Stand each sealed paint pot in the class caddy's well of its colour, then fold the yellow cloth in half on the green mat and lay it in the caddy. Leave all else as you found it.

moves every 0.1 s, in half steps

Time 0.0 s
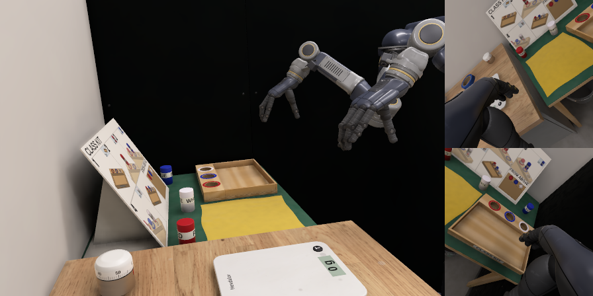C515 R546555555500600500401500487096t515488623i521606624m504606625r487607622l472604602e617547520 L577552442500600500599500513096t515512623i521394624m504394625r487393622l472396602e653547406

R503500503 L503498503
R503494503 L503494503
R502480501e499482502 L502480501e499482502
R500464503e500464500 L500464503e499464502
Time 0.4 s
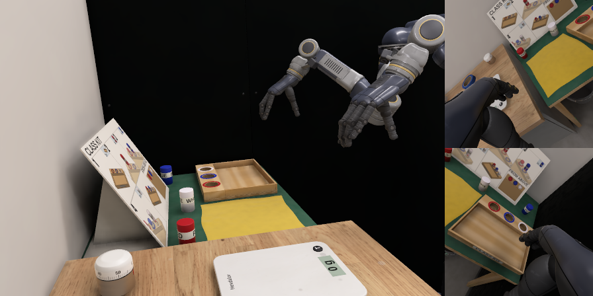C515 R546551555501600500401501487096t515488623i521606624m504606625r487607622l472604602e617545520 L577548441500600500599500513096t515512623i521394624m504394625r487393622l472396602e652545406

R502454504e499454502 L502454504e497454500
R503448503e496452499 L503448503e496452499
R503448503e494454500 L503448503e494454498
R502460501e499462502 L503458503e497460500
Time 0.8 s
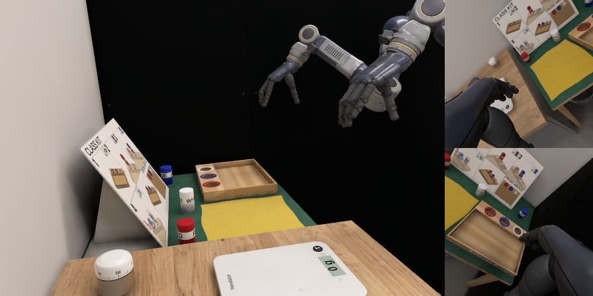C515 R546540555500600500401500487096t515488623i521606624m504606625r487607622l472604602e616534520 L577538442500600500599500513096t515512623i521394624m504394625r487393622l472396602e652535406

R502464501e502462501 L502462501e499462502
R503466503e503462500 L502464501e502464501
R503474503e504470501 L503472503e506470502
hold
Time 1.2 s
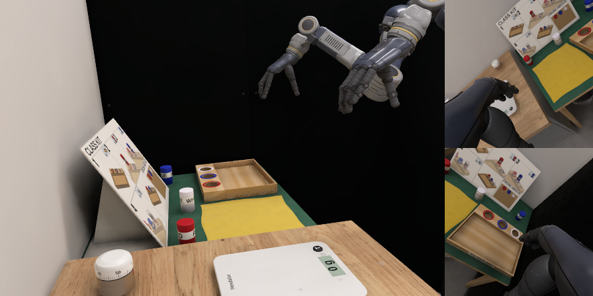C515 R546534555501600500401501487096t515488623i521606624m504606625r487607622l472604602e617527520 L577531441500600500599500513096t515512623i521394624m504394625r487393622l472396602e652527406

hold
hold
R500496503
hold
